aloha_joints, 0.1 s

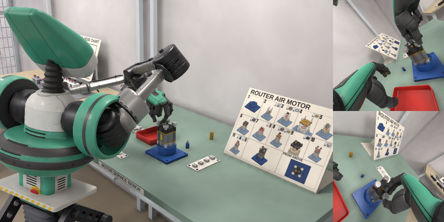R joints 134 19 -123 98 104 -102 149, 480 -127 158, 0 -1 -100, 9 -100 1, 18, tips 14 30 124, 24 63 124, 5 63 125, -10 43 56, -22 42 51. L joints 85 17 -70 56 116 -60 -58, 623 -51 120, 5 -34 -94, -12 93 -34, 68, tips 15 -5 125, 24 -88 125, 6 -88 125, -10 -40 66, -22 -39 60. Torso joints 228. Base. Camera -747 -883 722, 81 48 -34, 51 -86 1
[1.489, 0.301, -1.214, 0.982, 2.019, -1.039, -1.009, 0.71, 0.015, -0.005, 0.125, 0.024, -0.088, 0.125, 0.006, -0.088, 0.125, -0.010, -0.040, 0.066, -0.022, -0.039, 0.060, 2.347, 0.325, -2.139, 1.704, 1.821, -1.779, 2.605, 0.19, 0.014, 0.030, 0.124, 0.024, 0.063, 0.124, 0.005, 0.063, 0.125, -0.010, 0.043, 0.056, -0.022, 0.042, 0.051, 0.228, 0.000, 0.000, 0.000]

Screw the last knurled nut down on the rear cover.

[1.489, 0.299, -1.214, 0.978, 2.019, -1.039, -1.009, 0.71, 0.015, -0.004, 0.125, 0.024, -0.088, 0.125, 0.006, -0.088, 0.125, -0.010, -0.040, 0.066, -0.021, -0.039, 0.060, 2.405, 0.444, -2.131, 1.906, 1.618, -1.628, 2.292, 0.29, 0.014, 0.025, 0.124, 0.024, 0.068, 0.126, 0.005, 0.069, 0.125, -0.010, 0.042, 0.059, -0.021, 0.041, 0.054, 0.228, 0.000, 0.000, 0.000]
